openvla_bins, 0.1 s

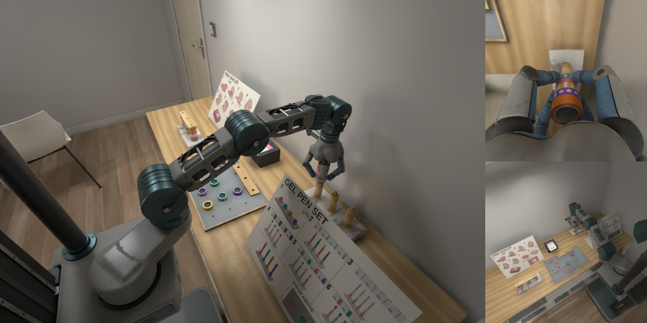R 287 49 883, 5 77 64, 95 16 -28, 36, tips 0 -27 157, 28 0 157, 0 28 157, -27 0 157. Base. Camera 757, -5 -77 -64

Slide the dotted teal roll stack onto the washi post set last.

128 132 131 128 128 128 34 128 128 128 128 128 128 128 128 128 128 128 128 128 128 128
